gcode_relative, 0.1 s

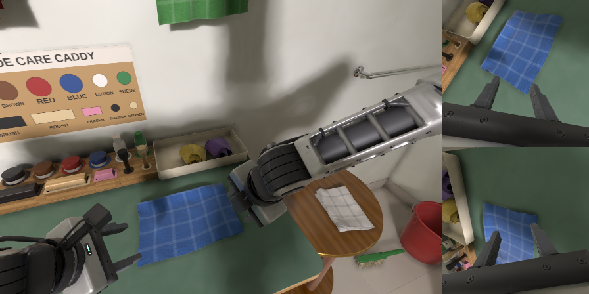R 420 -111 870, 43 14 -89, -79 -41 -45, 54. L 369 126 872, 56 -38 -74, -81 -41 -41, 54. Base. Head -10 37. Camera 126 -15 1266, 79 -14 -60, -17 -99 0

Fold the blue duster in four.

T1 G91 G1 X4.7 Y0.3 Z2.3 A-0.7 B0.6 C2.4 S54.0
T2 G91 G1 X0.9 Y-4.9 Z2.4 A-0.1 B1.8 C2.8 S53.9
